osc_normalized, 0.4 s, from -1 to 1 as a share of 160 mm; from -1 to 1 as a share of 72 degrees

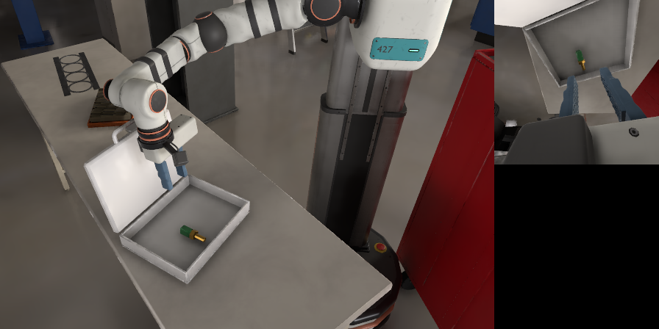R 353 -480 916, 2 9 -100, -90 44 2, 38. Camera 974 -243 1505, -76 -8 -64, -11 99 0

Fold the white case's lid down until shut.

[-0.216, -0.379, 0.449, -0.116, 0.112, 0.002, 0.85]
